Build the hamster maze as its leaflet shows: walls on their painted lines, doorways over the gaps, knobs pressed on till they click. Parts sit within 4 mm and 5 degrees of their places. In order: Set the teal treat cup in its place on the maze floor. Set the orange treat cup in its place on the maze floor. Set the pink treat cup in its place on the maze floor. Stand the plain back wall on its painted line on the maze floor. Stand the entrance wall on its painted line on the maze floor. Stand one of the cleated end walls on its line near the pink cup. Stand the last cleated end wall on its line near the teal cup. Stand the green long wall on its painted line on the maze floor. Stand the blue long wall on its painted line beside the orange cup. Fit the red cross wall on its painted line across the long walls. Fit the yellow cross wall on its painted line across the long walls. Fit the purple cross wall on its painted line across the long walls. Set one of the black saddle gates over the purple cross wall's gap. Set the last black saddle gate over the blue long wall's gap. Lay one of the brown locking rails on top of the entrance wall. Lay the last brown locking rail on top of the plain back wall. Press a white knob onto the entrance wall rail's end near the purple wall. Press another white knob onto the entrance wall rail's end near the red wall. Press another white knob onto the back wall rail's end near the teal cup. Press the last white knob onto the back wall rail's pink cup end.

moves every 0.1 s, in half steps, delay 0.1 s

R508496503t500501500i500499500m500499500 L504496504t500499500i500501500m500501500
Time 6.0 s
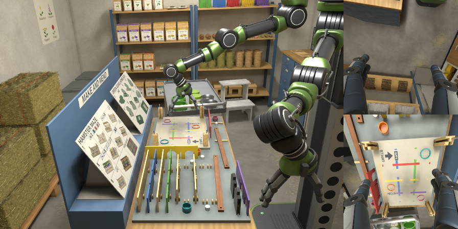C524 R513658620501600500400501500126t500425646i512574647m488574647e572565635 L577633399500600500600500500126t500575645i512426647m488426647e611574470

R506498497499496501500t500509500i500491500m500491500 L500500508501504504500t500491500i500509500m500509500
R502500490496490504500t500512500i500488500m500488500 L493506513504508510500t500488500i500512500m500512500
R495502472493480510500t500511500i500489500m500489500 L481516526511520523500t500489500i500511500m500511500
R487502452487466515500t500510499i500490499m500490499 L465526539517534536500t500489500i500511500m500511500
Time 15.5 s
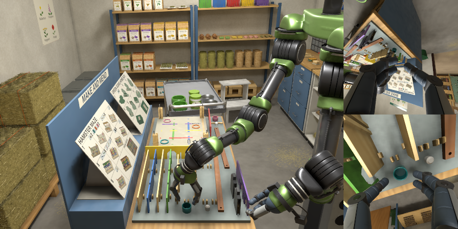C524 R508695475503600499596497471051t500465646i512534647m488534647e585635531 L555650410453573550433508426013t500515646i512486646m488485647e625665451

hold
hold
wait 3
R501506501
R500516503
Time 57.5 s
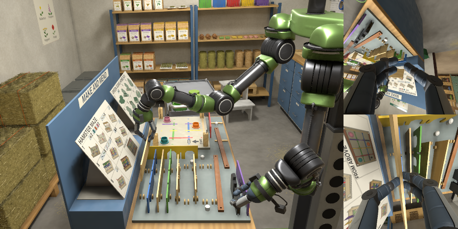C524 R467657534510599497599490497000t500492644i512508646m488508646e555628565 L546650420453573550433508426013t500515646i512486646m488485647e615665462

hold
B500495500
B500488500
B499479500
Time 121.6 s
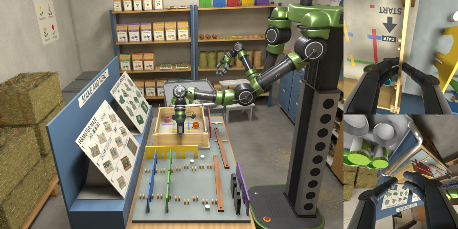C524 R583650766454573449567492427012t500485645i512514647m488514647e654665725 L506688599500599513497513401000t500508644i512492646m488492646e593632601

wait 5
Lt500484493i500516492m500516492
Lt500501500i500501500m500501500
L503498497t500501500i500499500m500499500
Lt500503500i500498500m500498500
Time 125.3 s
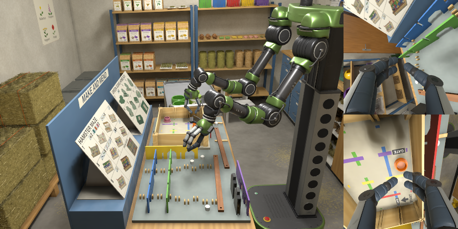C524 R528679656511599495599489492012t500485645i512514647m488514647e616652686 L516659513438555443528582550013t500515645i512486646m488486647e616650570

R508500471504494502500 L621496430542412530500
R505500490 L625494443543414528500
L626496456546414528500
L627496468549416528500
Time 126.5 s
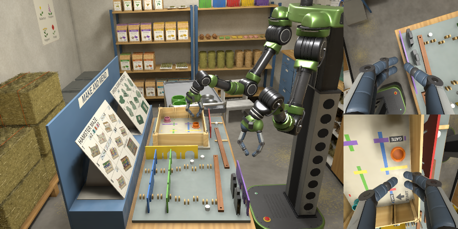C524 R530680648510599500599490497012t500485645i512514647m488514647e616651682 L579659501492593464406505533013t500515645i512486646m488486647e643661566

L570498566561438527500
L556498562556446524500
L538498549543460520500
L524498535528472512500
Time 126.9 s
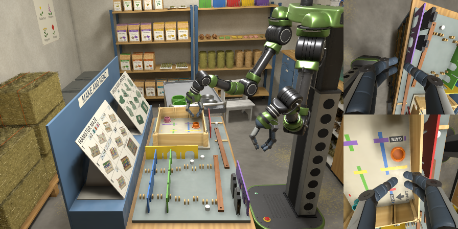C524 R530680648510599500599490497012t500485645i512514647m488514647e616651682 L591659512483598495402483492013t500515645i512486646m488486647e652664571

L512498519514486506500
L507500510
hold
hold
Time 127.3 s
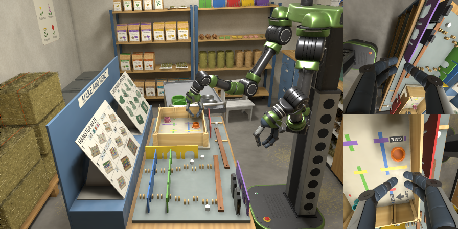C524 R530680648510599500599490497012t500485645i512514647m488514647e616651682 L594659517477597505405479478013t500515645i512486646m488486647e655665574

L503498500500500500500
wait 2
R503500503 L503498503
R501500504 L503496506
hold
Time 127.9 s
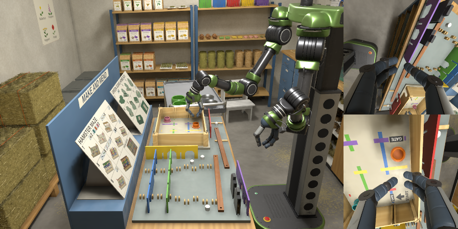C524 R530680648510599500599490497012t500485645i512514647m488514647e616651682 L594659517477597506405479478013t500515645i512486646m488486647e655665574

hold
R503498503
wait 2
B501502500
B502507500
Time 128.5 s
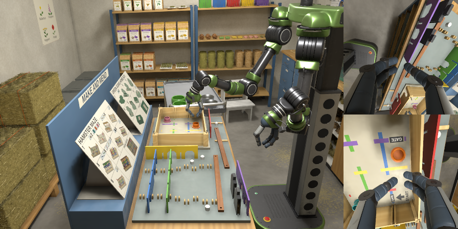C524 R530680648510599500599490497012t500485645i512514647m488514647e616651682 L594659517477597506405479478013t500515645i512486646m488486647e655665574

B504513500
B507521500
B510528500
B511535500
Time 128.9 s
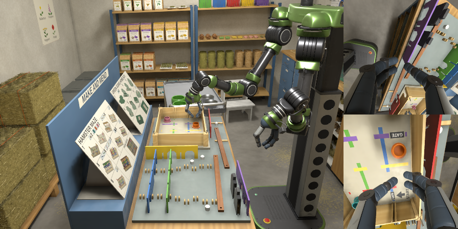C524 R528680644510600500599490497012t500485645i512514647m488514647e614651677 L592658513477597505405479478013t500515645i512486646m488486647e653665569

B513540500
B515546500
B517550500
B518555500
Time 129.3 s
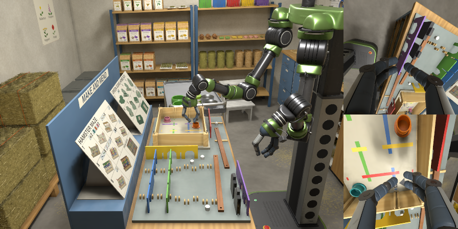C524 R522680626510600500599490497012t500485645i512514647m488514647e609651660 L587658495477597505405479478013t500515645i512486646m488486647e648665552

L501500499 B519558500
B520561499
B521563500
B521564500
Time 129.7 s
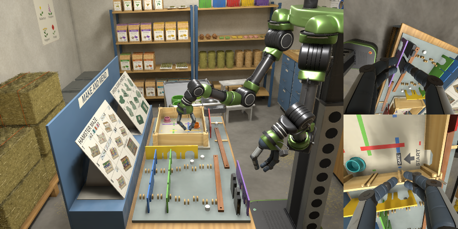C524 R514680601510599500599490497012t500485645i512514647m488514647e601651635 L579659471477597506405479478013t500515645i512486646m488486647e640665528

B521564500
B521563499
B521562500
B520560500
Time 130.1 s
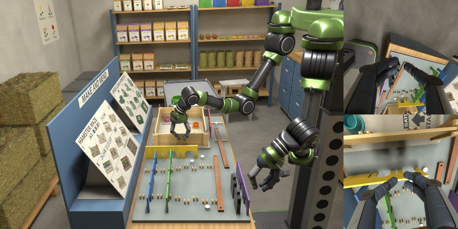C524 R506680574510599500599490497012t500485645i512514647m488514647e592651608 L570659443477597506405479478013t500515645i512486646m488486647e631665500

B519558500
B518554500
B517549500
B515544500
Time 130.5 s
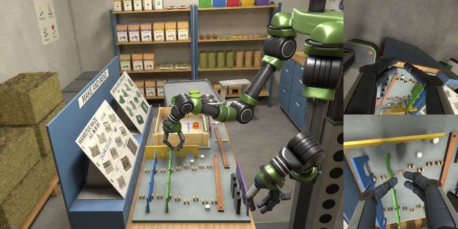C524 R496680546510599500599490496012t500485645i512514647m488514647e582651578 L561659415478597506405479478013t500515645i512486646m488486647e621665470

B512538500
B510532500
B508526500
B507519500
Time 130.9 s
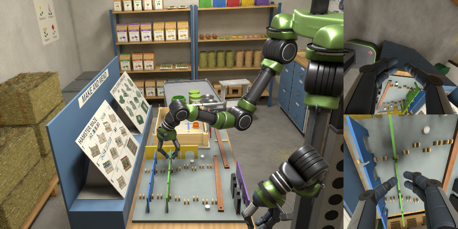C524 R491680530510599500599490496012t500485645i512514647m488514647e578651563 L555659399478597506405479478013t500515645i512486646m488486647e616665456

B504512500
hold
hold
hold
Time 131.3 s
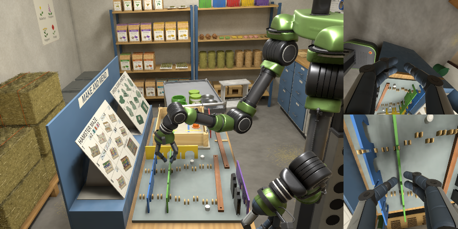C524 R490680526510599500599490496012t500485645i512514647m488514647e577651560 L554659395478597506405479478013t500515645i512486646m488486647e615665452

hold
hold
hold
R502510496
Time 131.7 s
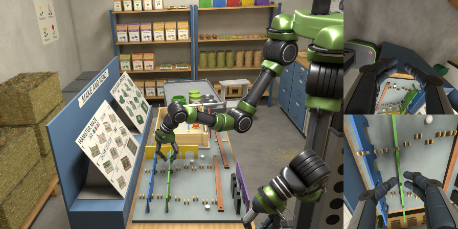C524 R490680526510599500599490496012t500485645i512514647m488514647e577651560 L554659395477597506405479478013t500515645i512486646m488486647e615665452

R504522493
R506540495
R506552495
R504552499
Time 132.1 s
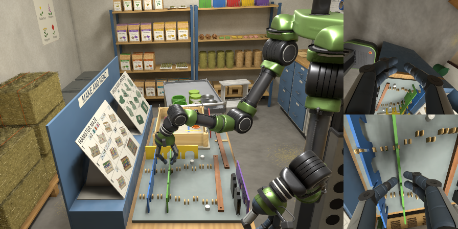C524 R490685525510599500599490496012t500485645i512514647m488514647e578652560 L554659395477597506405479478013t500515645i512486646m488486647e615665452

R503540500
R501522501499500501500
hold
hold
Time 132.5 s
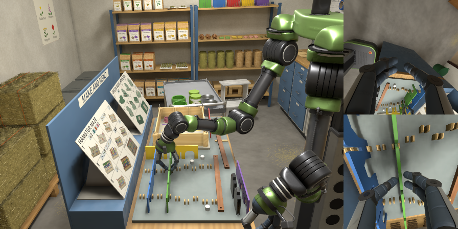C524 R491691525510599500599490497012t500485645i512514647m488514647e579652561 L554659395477597506405479478013t500515645i512486646m488486647e615665452

hold
Rt500504500i500495500m500495500 L503498503
R501500501t500505500i500494500
Rt500505500m500494500
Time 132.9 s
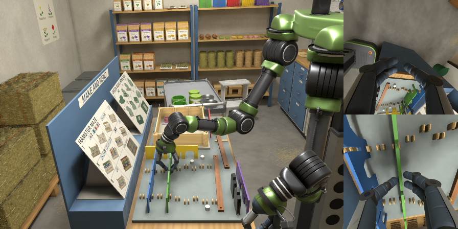C524 R491692525510600499599490497009t500486645i512512647m488512647e579653561 L554659395477597506405479478013t500515645i512486646m488486647e615665452

Rt500505500i500494500m500494500
Rt500500499i500499500m500497500
Rt500513493i500489495m500489495
Rt500526484i500479488m500479488
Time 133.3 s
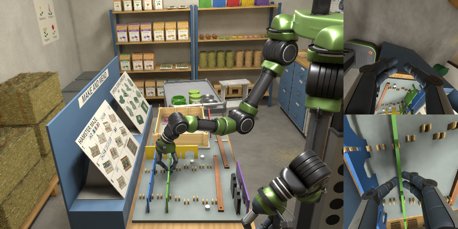C524 R491692525510600499599490497003t500488646i512509648m488509648e579652561 L554659395477597506405479478013t500515645i512486646m488486647e615665452

R501498501t500535476i500472483m500472483
R501488501
R503472503t500532478
R503446503
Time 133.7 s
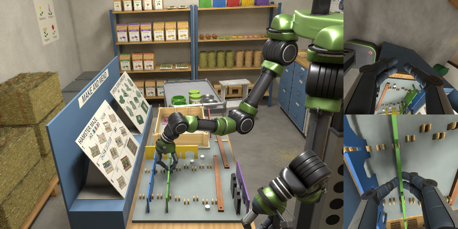C524 R491691525510599499599490497000t500491644i512507646m488507646e579652561 L554659395478597506405479478013t500515645i512486646m488486647e615665452

R503424503
R501406504
R503398509
R504398524499500499500
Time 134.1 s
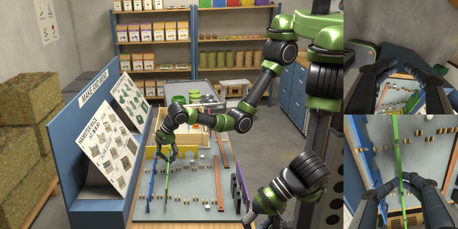C524 R491678525510600499599490497000t500491644i512507646m488507646e577651560 L554659395477597506405479478013t500515645i512486646m488486647e615665452

R505406537497500500500
R504428540
R502450531
R502472517499498499500
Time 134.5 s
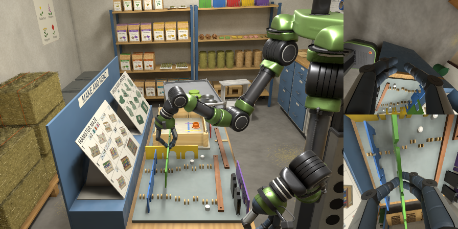C524 R491663530509600498600491497000t500491644i512507646m488507646e573648560 L554659395477597506405479478013t500515645i512486646m488486647e615665452

hold
hold
R503498503
hold
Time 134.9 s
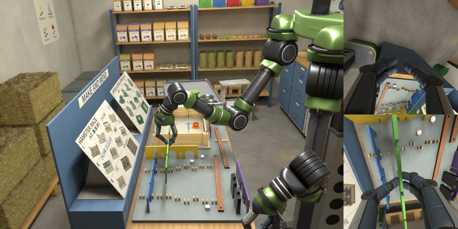C524 R491661531510599498599490498000t500491644i512507646m488507646e572648561 L554659395477597506405479478013t500515645i512486646m488486647e615665452

hold
hold
Rt500531480m500472483 B500498500
B500492500
B499484500
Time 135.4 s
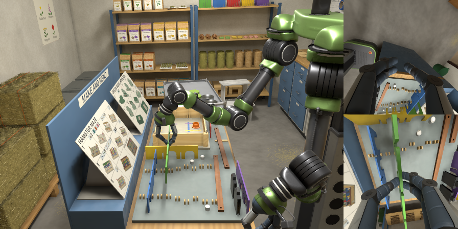C524 R491661532510599498599490498000t500491644i512507646m488507646e572648561 L554659396477597506405479478013t500515645i512486646m488486647e615665453

B499475500
B498466500
B498458500
B498452501
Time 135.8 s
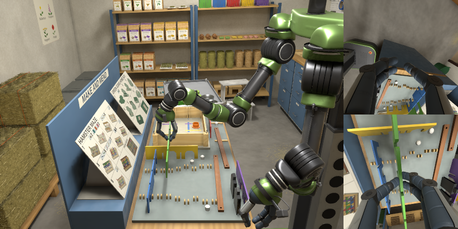C524 R491661544510599498599490498000t500491644i512507646m488507646e572648571 L555659407478597506405479478013t500515645i512486646m488486647e616665463

B498446501
B498441501
B498436500
B497433500
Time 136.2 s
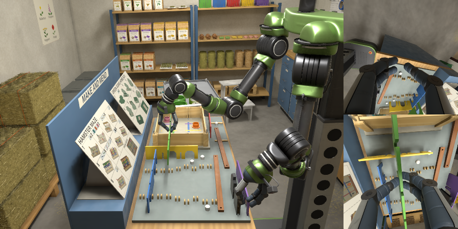C524 R492661567510599498599490498000t500491644i512507646m488507646e573648593 L556659431477597506405479478013t500515645i512486646m488486647e617665485

B497430500
B497429501
B497429501
B497430501
